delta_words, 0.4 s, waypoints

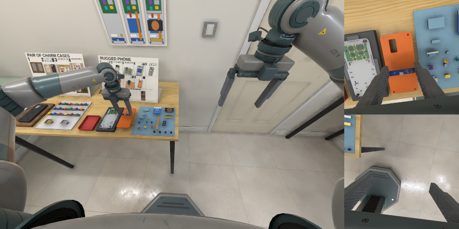R 255 296 320, 0 100 0, 100 0 -5, 128. L -284 512 469, 0 100 0, 100 0 -5, 57. Base. Camera 1384, 0 75 66, 100 0 0

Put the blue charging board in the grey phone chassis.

R right 0 tipaway 0 L left 95 down 9 near 43 tipaway 0 close 3 B500500500
